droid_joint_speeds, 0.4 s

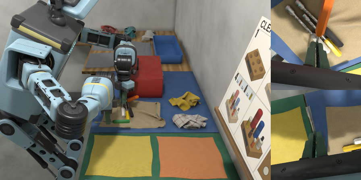R joints 102 56 -86 138 -105 90 79, 346 -215 60, 1 -1 -100, -4 100 -1, 5. L joints 105 8 -86 100 -101 91 133, 406 -46 63, -5 -4 -100, 67 -74 0, 5. Torso joints 384. Base. Camera 473 -1208 769, 0 87 -48, 100 0 0

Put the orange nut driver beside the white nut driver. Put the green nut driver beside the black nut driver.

[0.02, 0.02, 0.01, 0.01, 0.03, 0.00, -0.12, 1.00, -0.02, -0.01, 0.01, -0.01, -0.05, -0.02, 0.68, 1.00, 0.000, 0.000, 0.000, 0.000]
